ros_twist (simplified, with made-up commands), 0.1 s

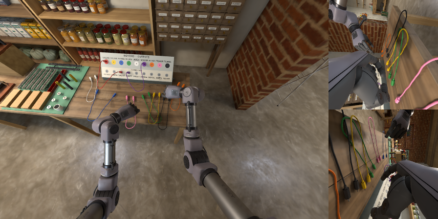R 667 -31 928, 72 18 -67, -17 98 8, 47, tips 15 4 123, 24 88 125, 5 43 74, -11 40 66, -27 37 60. L 552 209 902, 74 8 -67, -23 96 -14, 6, tips 16 -31 108, 22 -61 110, 5 -43 74, -11 -40 66, -27 -38 60. Base. Head 0 63. Camera 223 0 1538, 45 0 -89, 0 -100 0

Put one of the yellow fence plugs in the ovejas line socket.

right_twist: {linear: {x: 0.101, y: 0.115, z: -0.177}, angular: {x: 0.00, y: 0.00, z: 0.00}}
right_gripper: {position: 0.047}
right_thumb: {thumb_x: 0.000, thumb_y: 0.000, thumb_z: 0.000}
right_index: {index_x: 0.000, index_y: 0.000, index_z: 0.000}
right_middle: {middle_x: 0.000, middle_y: 0.000, middle_z: 0.000}
right_ring: {ring_x: 0.000, ring_y: 0.000, ring_z: 0.000}
right_little: {little_x: 0.000, little_y: 0.000, little_z: 0.000}
left_twist: {linear: {x: 0.158, y: -0.060, z: 0.132}, angular: {x: -0.02, y: -0.01, z: 0.46}}
left_gripper: {position: 0.006}
left_thumb: {thumb_x: 0.000, thumb_y: 0.000, thumb_z: 0.000}
left_index: {index_x: 0.000, index_y: 0.000, index_z: 0.000}
left_middle: {middle_x: 0.000, middle_y: 0.000, middle_z: 0.000}
left_ring: {ring_x: 0.000, ring_y: 0.000, ring_z: 0.000}
left_little: {little_x: 0.000, little_y: 0.000, little_z: 0.000}
cmd_vel: {linear: {x: 0.000, y: 0.000}, angular: {z: 0.00}}
head: {pan: 0.00, tilt: 0.00}
